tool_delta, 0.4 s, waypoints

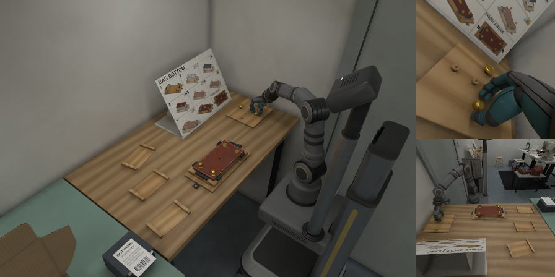R 259 980 1360, 1 100 0, -61 1 79, 29, tips 13 18 104, 20 60 106, 6 60 105. Base. Camera 1006, 1 65 76, 100 -1 0

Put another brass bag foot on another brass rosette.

R501500504499501500490t500505500i500494500m499495500 B500500500
